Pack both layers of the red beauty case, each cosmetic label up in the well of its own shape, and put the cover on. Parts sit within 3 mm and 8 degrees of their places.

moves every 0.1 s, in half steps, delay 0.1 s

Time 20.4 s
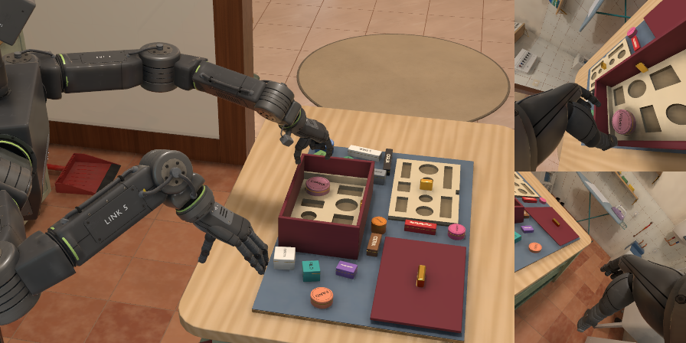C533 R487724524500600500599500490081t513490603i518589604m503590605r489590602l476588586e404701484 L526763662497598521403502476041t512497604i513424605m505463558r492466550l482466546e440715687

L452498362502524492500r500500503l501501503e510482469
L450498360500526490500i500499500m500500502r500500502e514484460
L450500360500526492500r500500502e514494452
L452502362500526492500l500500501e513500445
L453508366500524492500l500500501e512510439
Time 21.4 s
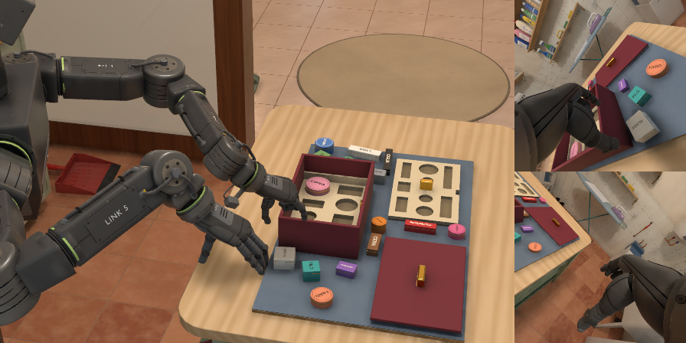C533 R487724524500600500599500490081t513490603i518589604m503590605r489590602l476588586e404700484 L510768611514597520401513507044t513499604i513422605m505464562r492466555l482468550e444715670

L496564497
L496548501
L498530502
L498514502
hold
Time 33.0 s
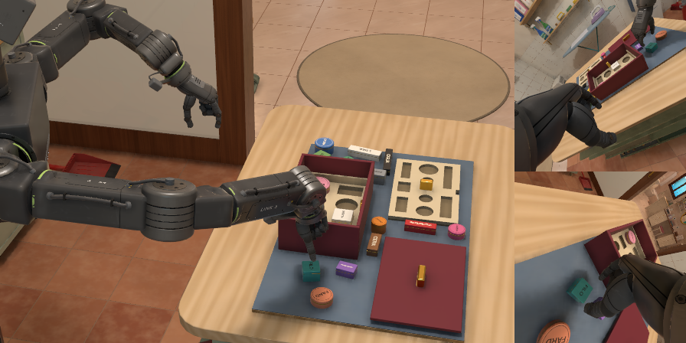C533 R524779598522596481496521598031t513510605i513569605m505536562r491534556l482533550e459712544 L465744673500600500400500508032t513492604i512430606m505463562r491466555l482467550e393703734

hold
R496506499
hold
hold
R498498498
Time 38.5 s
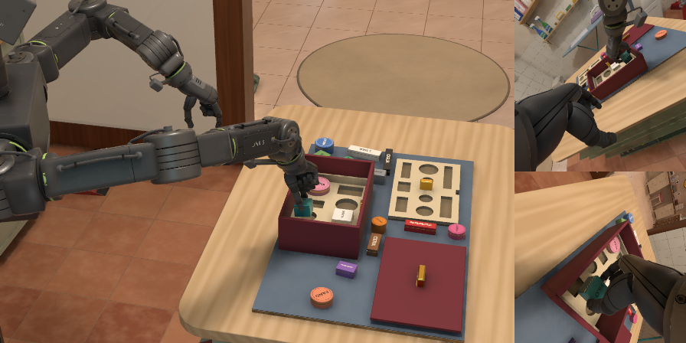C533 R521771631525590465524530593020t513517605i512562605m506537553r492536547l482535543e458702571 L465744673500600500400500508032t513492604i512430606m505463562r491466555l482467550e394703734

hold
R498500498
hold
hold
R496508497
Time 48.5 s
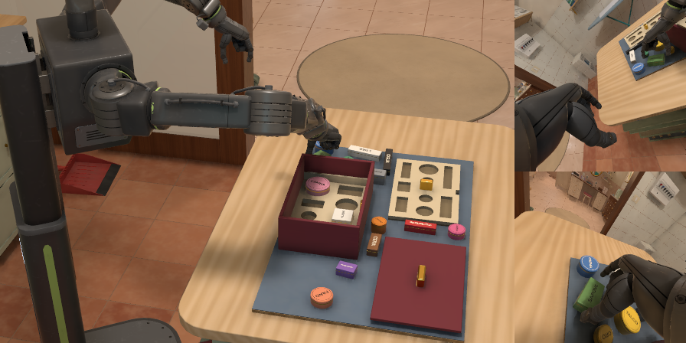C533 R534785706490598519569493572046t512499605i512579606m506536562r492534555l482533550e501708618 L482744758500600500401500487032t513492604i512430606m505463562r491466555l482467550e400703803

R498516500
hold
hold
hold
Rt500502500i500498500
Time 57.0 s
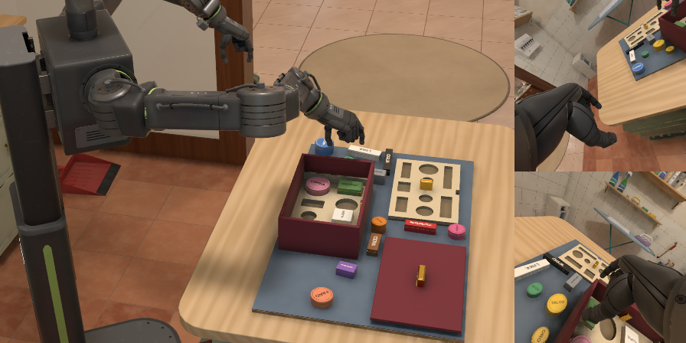C533 R546760686514598513598488487042t512502604i512576605m506536562r492534555l482533549e499699611 L482744758500600500401500487032t513492604i512430606m505463562r491466555l482467550e400704803

R467494648485476515500e512472647
R465500646485476513500e502480647
R467508636486478511500e493498639
R471524617488482508500e489522620
R479542588491486506500e487532597
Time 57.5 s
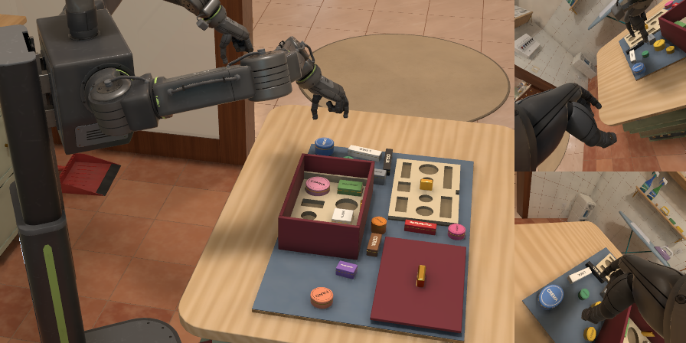C533 R540760714502600503600498503042t512502604i512576605m506536562r492534556l482532550e501696636 L482744758500600500401500487032t513492604i512430606m505463562r491466555l482467550e400704803

R487560555495490503500e491544568
R495576526e496558540
R497582507
R498578498
R499562496
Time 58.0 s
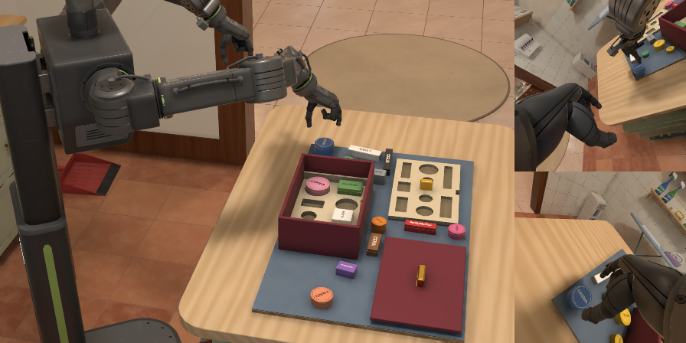C533 R538776724500600500600500509042t512502604i512576605m506536562r492534556l482532550e499707651 L482744758500600500401500487032t513492604i512430606m505463562r491466555l482467550e400703803

R499542496
R498524498
hold
R499504496500500500500
hold
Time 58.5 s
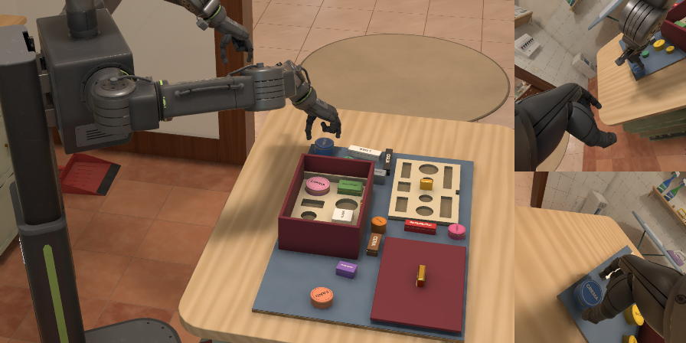C533 R538782724500600500600500509042t512502604i512576605m506536562r492534556l482532550e498711651 L482744758500600500401500487032t513492604i512430606m505463562r491466555l482467550e400703803

hold
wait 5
R501512496
R500526498
R500532498
R500524498
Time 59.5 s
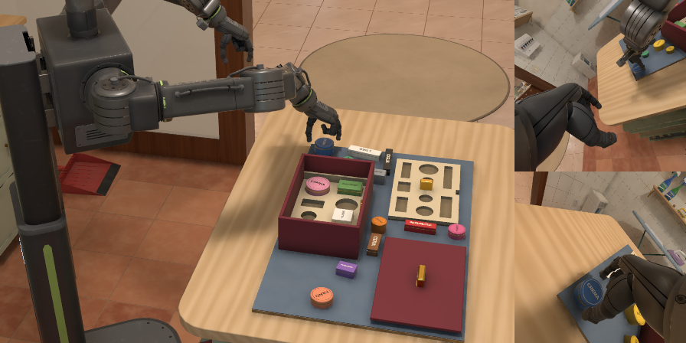C533 R538785723500600500600500509042t512502604i512576605m506536562r492534556l482532550e498713652 L482744758500600500401500487032t513492604i512430606m505463562r491466555l482467550e400703803

R498514498
hold
hold
hold
Rt500502500i500497500
Rt500504500i500495500
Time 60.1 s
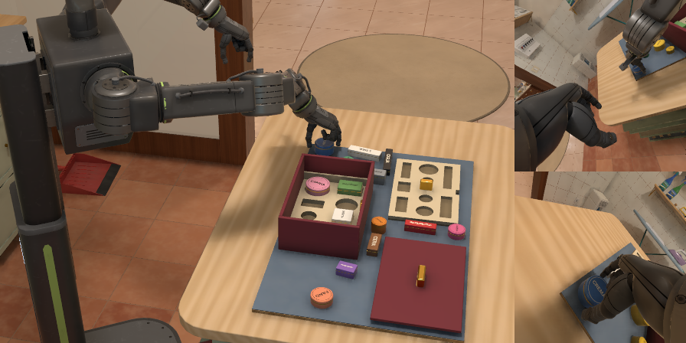C533 R538788723500600500600500509042t512502604i512575605m506536562r492534556l482532550e498714652 L482744758500600500401500487032t513492604i512430606m505463562r491466555l482467550e400703803

Rt500504500
Rt500504500i500495500
Rt500504500i500495500
Rt500504500i500495500
Rt500504500i500495500
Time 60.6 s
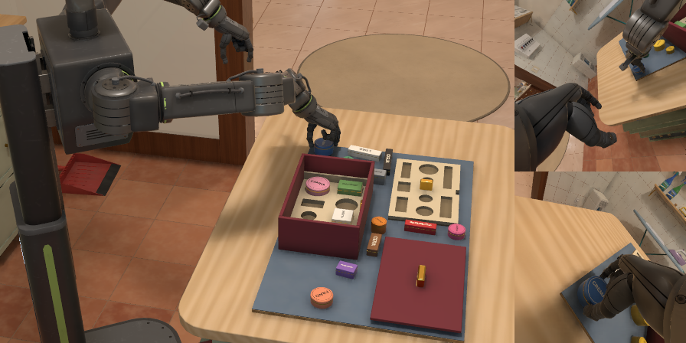C533 R538788723500600500600500509032t512508604i512568605m506536562r492534556l482532550e498714652 L482744758500600500401500487032t513492604i512430606m505463562r491466555l482467550e400703803

Rt500501500i500499500
Rt501505500i501494500m500500499r500500499
Rt501510500i502490499m500500497r500500497l501500498
Rt501512499i502487498
R498488498i501488498m500500497
R499474496t500513498i500487498m500500497r500500498l501500498
R501448486r500500498e507464485
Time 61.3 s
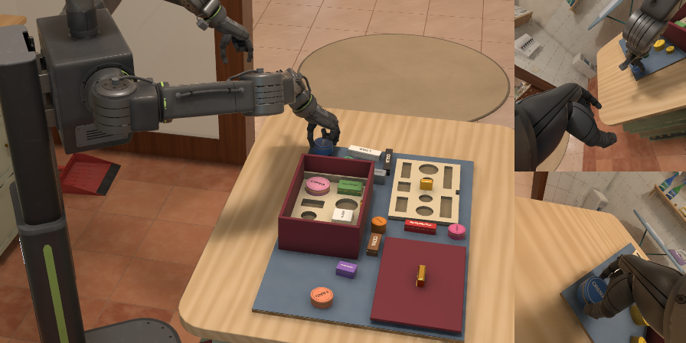C533 R538787724500600500600500509030t513509605i513566605m506536559r492534553l483532548e498714652 L482744758500600500401500487032t513492604i512430606m505463562r491466555l482467550e400703803

R502424470m500500497r500500498l500500498
R505402442500500498500
R509392414499500496500t501513499i502488499m500500497r500500498l500500498
R512400384e510430384
R514416364499500496500e503442372
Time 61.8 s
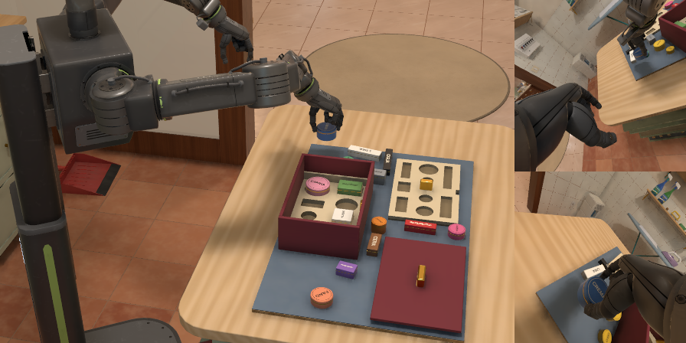C533 R539769713502600500600498509030t512509604i513566605m506537554r492534550l482533545e501703642 L482744758500600500401500487032t513492604i512430606m505463562r491466555l482467550e400703803

R517444352499500496500m500501499r500501498l500501499e494458366
R517468349497500495500e484476362
R515486348497500495500e477490369
R515496348497500495500e468500371
R515504352497502495500e461508376
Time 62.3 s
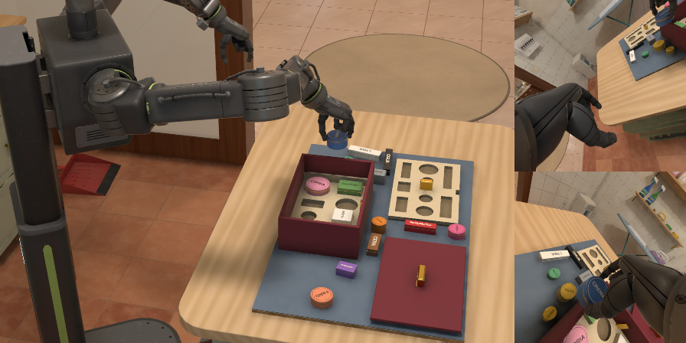C533 R544760679507600499599493509031t513509604i513567606m506537553r492535548l482534544e498694607 L482744758500600500401500487032t513492604i512430606m505463562r491466555l482467550e400704803

R515510362499502496500e457514388
R512524386
R509540414498500498500
R504558448
R501572474
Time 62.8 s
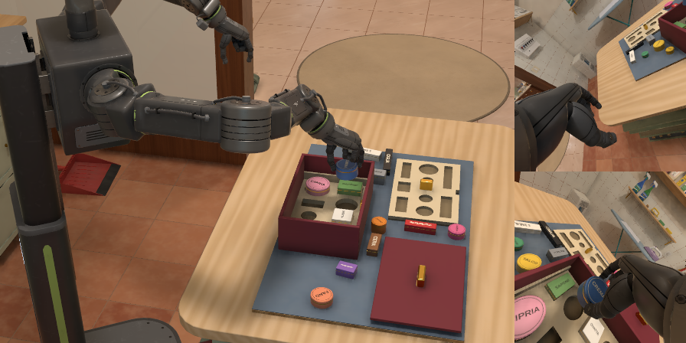C533 R547766656509600498599491509031t513509604i513567606m506537553r492535548l482534544e490699589 L482744758500600500401500487032t513492604i512430606m505463562r491466555l482467550e400704803

R500574492
R498564498e513526519
R498546500
R496530499
hold
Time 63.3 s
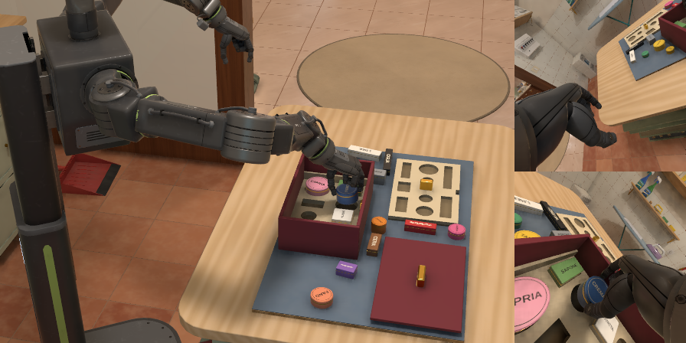C533 R547779655509600498599491509031t513509604i513567606m506537553r492535548l482534544e492704591 L482744758500600500401500487032t513492604i512430606m505463562r491466555l482467550e400704803

R498506500
hold
Rt502513499i500487498r500501499l500501499
hold
hold
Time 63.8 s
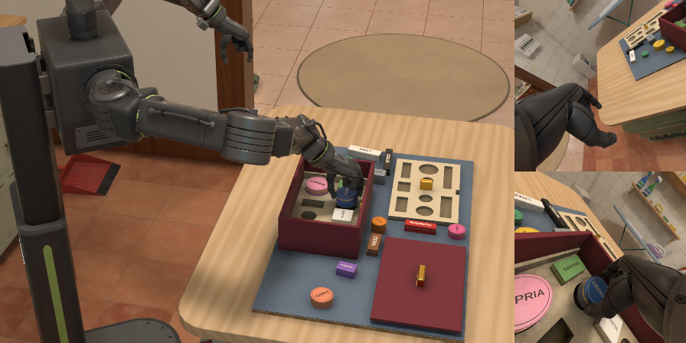C533 R547780655509600498599491509031t513509604i512567605m506537553r492535548l482534543e492705591 L482744758500600500401500487032t513492604i512430606m505463562r491466555l482467550e400704803

hold
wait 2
R498498502
hold
hold
Rt499513499r499501500l500501500
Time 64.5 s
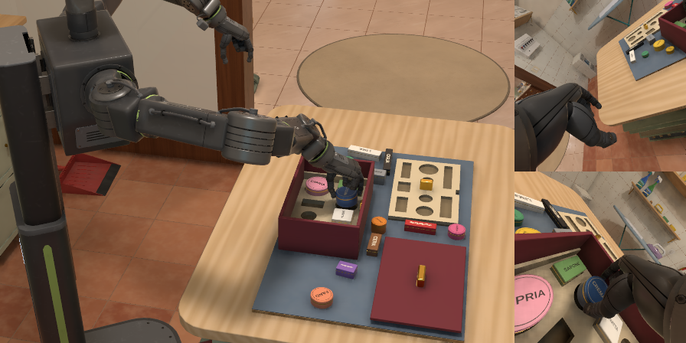C533 R547780655509600498599491509031t514509604i512567605m506537553r492535547l482534543e492705591 L482744758500600500401500487032t513492604i512430606m505463562r491466555l482467550e400704803

hold
R498500498
R498504500
R498508500498500498500
R498512500
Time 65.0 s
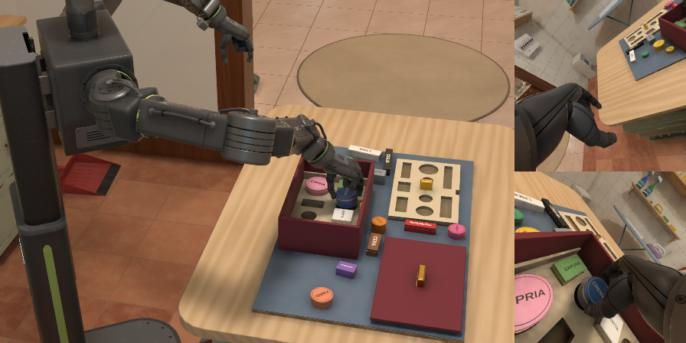C533 R547781655510599498599490509031t513509604i512566605m506537553r491536547l482535543e492705591 L482744758500600500401500487032t513492604i512430606m505463562r491466555l482467550e400704803

R498510500
R494506501500500500500
R494502501501500504500
R498502500502500511500
R503502496504500513500
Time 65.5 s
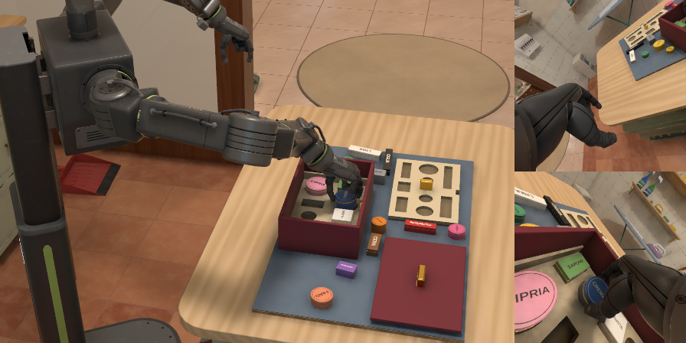C533 R547782656509600498599491509031t513509604i512567605m506537553r491536547l482535543e493706592 L482744758500600500401500487032t513492604i512430606m505463562r491466555l482467550e400704803

R505502497503500515500
R505504497504500511500
R502506498
R500508500
R498504500500500502500
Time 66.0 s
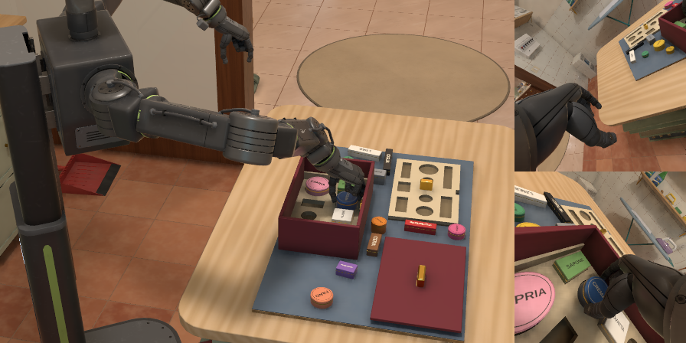C533 R548784655501600500600499509031t513509604i512567605m506537553r491536547l482535543e493706592 L482744758500600500401500487032t513492604i512430606m505463562r491466555l482467550e400704803

hold
hold
hold
Rt499510499i502490499
Rt500503500i501497500
Rt500499500i500501500
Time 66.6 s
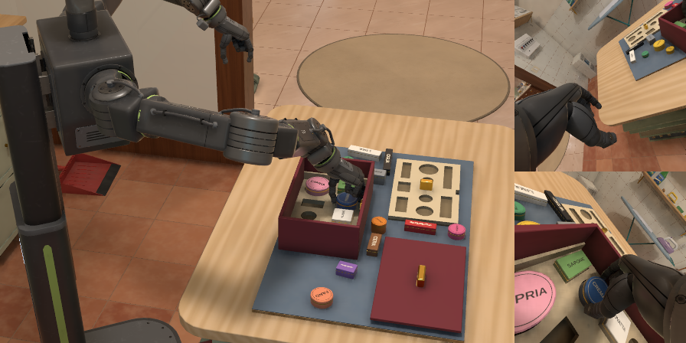C533 R548784655500600500600500509031t512509604i512567605m506537553r491536547l482535543e493706593 L482744758500600500401500487032t513492604i512430606m505463562r491466555l482467550e400704803

Ri499501500
Rt500498500i499502500
Rt500498500i499502500
Rt500496500i500504500
Rt500498500i500504500m500499503r500499502l500499502
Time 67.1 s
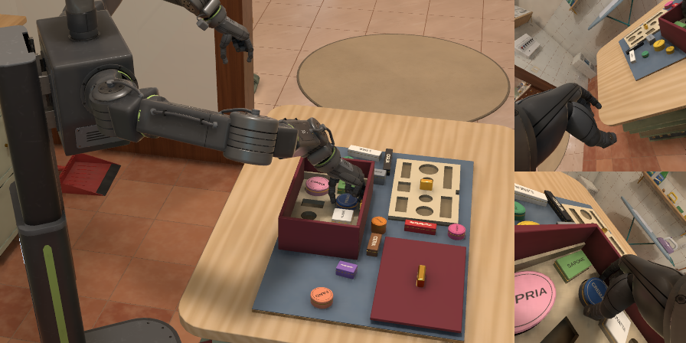C533 R548784655500600500600500509035t512506604i511570606m506537553r491536547l482535543e493706593 L482744758500600500401500487032t513492604i512430606m505463562r491466555l482467550e400704803

R498498500i501503500m500500505l500499503
R498490500t500501500m500500505l500499502
R498476500m500500504r500500502l500500501
R498450500l500500501e494474491
R498428500e492464490
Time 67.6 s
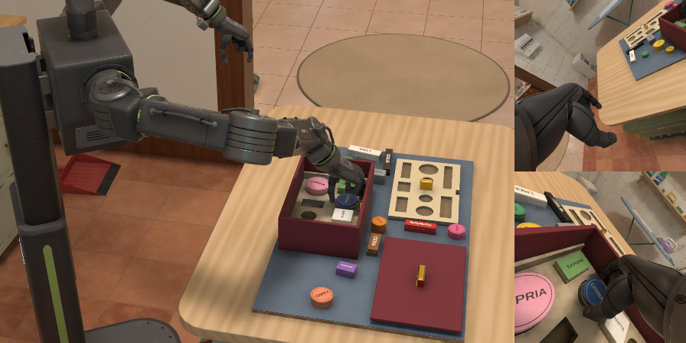C533 R547783655500600500600500509037t512505604i512573606m506537558r491535550l481534545e493705592 L482744758500600500401500487032t513492604i512430606m505463562r491466555l482467550e400704803

R498414508498500500500r500500502l500500501e494458497
R498414520496500499500e500458510
R499432549492500498500l501500501
R500454575488500500500m500500501r500500501
R502476606484500499500m500500502r500500501l500500501
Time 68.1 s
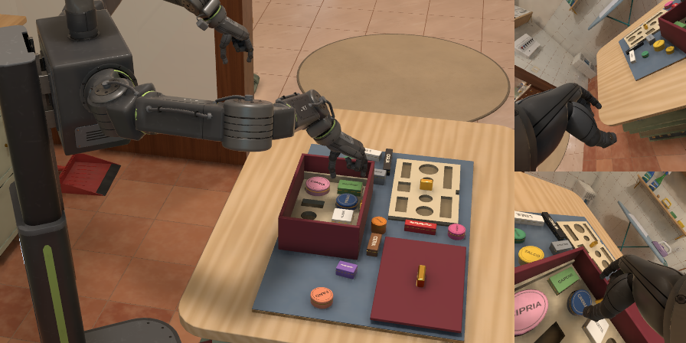C533 R548766660501600497600499509037t512505604i512573606m506537560r491535552l482534547e494696596 L482744758500600500401500487032t513492604i512430606m505463562r491466555l482467550e400704803

R502488627480500498500r500500501l500500501
R501498631480500498500m500500502r500500501l500500501e538494652
R499506620480500498500l500500501e525500645
R498520591486500497500r500500501
R498534561490500498500r500499501
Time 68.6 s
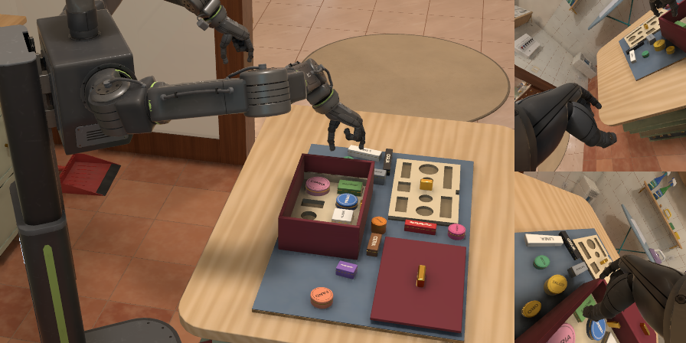C533 R548764683501599484600500508037t512505604i512573606m506537562r491535554l481534548e500695620 L482744758500600500401500487032t513492604i512430606m505463562r491466555l482467550e400704803

R500552531
R500566510
R498568500r500499501
R498562498e501532515
R498546498
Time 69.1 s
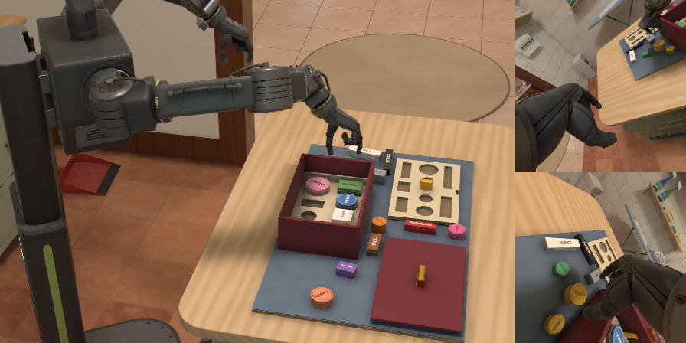C533 R548775692501598479600500508037t512505604i512573606m506537562r491534555l481534548e502702632 L482744758500600500401500487032t513492604i512430606m505463562r491466555l482467550e400704803

R498530498
R498514498
hold
hold
hold
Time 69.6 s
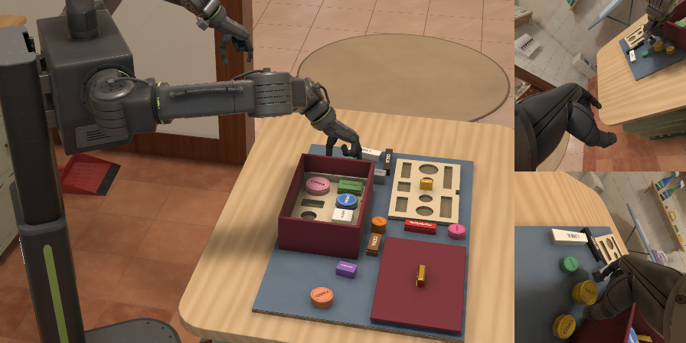C533 R548782691502598479600500508037t512505604i512573606m506537562r491534555l481534548e502705633 L482744758500600500401500487032t513492604i512430606m505463562r491466555l482467550e400704803

R498514498
R498528498
R498532498
R500524498
R498514498
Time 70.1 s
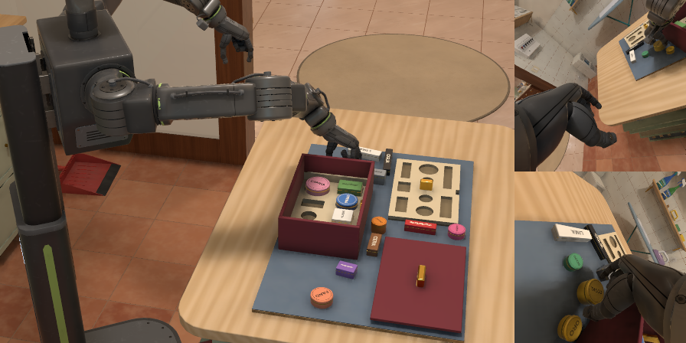C533 R549787691502598479600500508037t512505604i512573606m506537562r491534555l481534548e502708634 L482744758500600500401500487032t513492604i512430606m505463562r491466555l482467550e400704803

hold
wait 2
Rt500502500i500498500l501498502
Rt500505500i500496500
Rl501499501
Rt500504500i500496500
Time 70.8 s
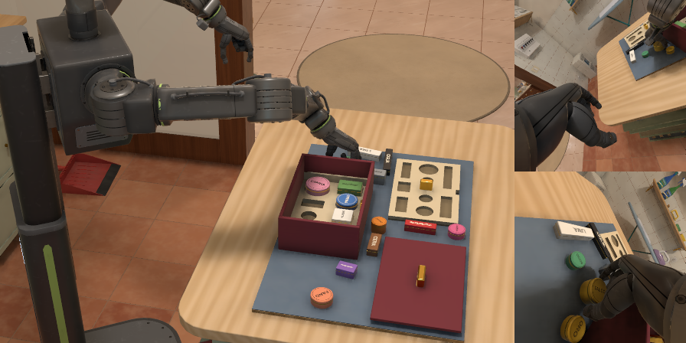C533 R549788691502598479600500508033t512508605i512571606m506537562r491533556l482533550e502709634 L482744758500600500401500487032t513492604i512430606m505463562r491466555l482467550e400704803

Rt500504500i500496500
Rt500504500i500496500
Rt500504500i500495500
Rt500504500i500495500
Rt500499500i500499500
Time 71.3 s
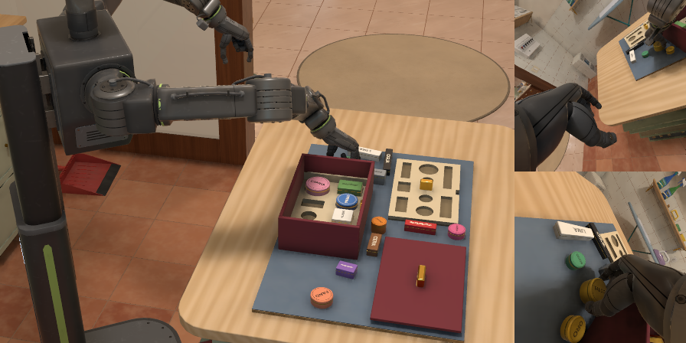C533 R549788691502598479600500508025t512513605i512565606m506537562r491533556l482533550e502709634 L482744758500600500401500487032t513492604i512430606m505463562r491466555l482467550e400704803

Rt500504499i501495499m500500499
Rt501509498i502490498m500500497r500500498l500500498
Rt501513498i501488498
R498496498i501489498m500500497r500500497l501500498
R498488498t501513498i501488498m500500497l501501498
R498474498r500500498
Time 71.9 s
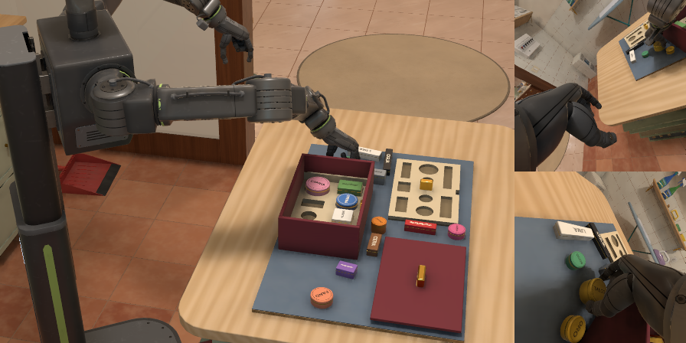C533 R549788691502598479600500508024t513514604i513563605m506537559r491533553l482533548e502709634 L482744758500600500401500487032t513492604i512430606m505463562r491466555l482467550e400704803

R498448498m500500497r500500498l500500498
R498424498e500456492
R498402498m500500498r500500498l500500498e497444485
R498392498m500500498r500500498e495440485
R498394489e492442476
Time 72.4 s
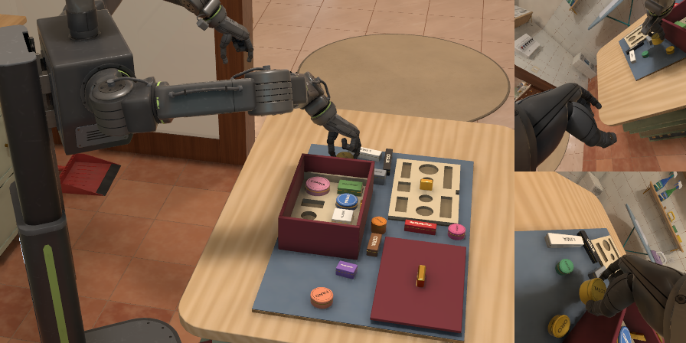C533 R549774691502598480600500509024t513514604i513563605m506537555r492533550l482533545e501699631 L482744758500600500401500487032t513492604i512430606m505463562r491466555l482467550e400704803

R494404476m500501498r500501498l500501498
R492428449498500498500
R487452420499500496500
R485476389499500494500
R481492366499500494500e474490381
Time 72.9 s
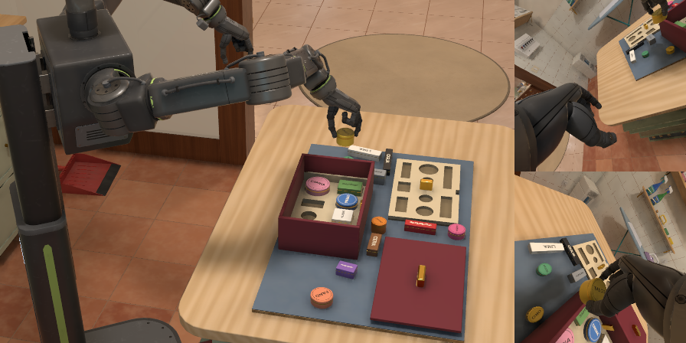C533 R547757682504598479600498509024t513514604i513563605m506538553r492534548l482535543e499690617 L482744758500600500401500487032t513492604i512430606m505463562r491466555l482467550e400704803

R478498353497500493500r500501499l500501500
R476500351497500495500
R474500350497500495500
R476504351497502495500e433522373
R477512355497502493500e424530377
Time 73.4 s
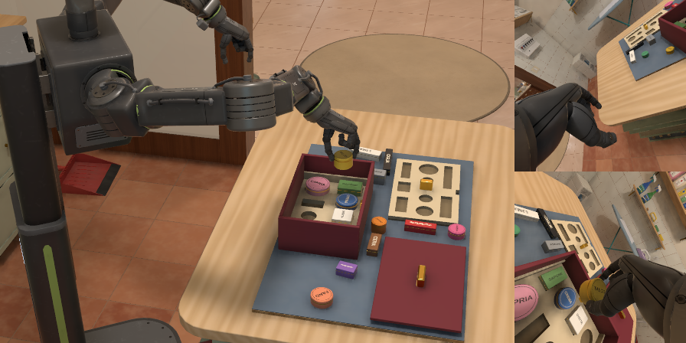C533 R544756655509597479599493509024t513514604i513563605m506538553r492535547l481535543e491691594 L482744758500600500401500487032t513492604i512430606m505463562r491466555l482467550e400704803

R479522366497500493500e421544391
R481540388e431556413
R486556416498500498500e449560439
R490572447498502498500e475550471
R495580473e497540493
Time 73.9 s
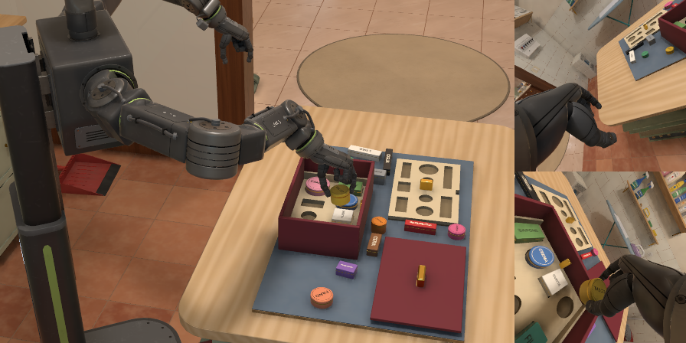C533 R540764627513597477599489509024t513514604i513563605m506538553r492535547l481535543e475703570 L482744758500600500401500487032t513492604i512430606m505463562r491466555l482467550e400704803

R496578491e509534506 Le502504500
R496566497
R496548499
R498530500
R498514500
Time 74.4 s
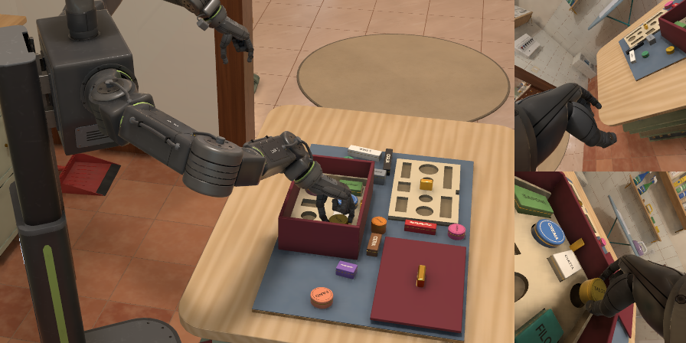C533 R540778624513596477599489509024t513514604i513563605m506538553r492535547l481535543e476708571 L482744758500600500401500487032t513492604i512430606m505463562r491466555l482467550e400704803

hold
R498500502
hold
hold
R498504500
R496508499498500500500
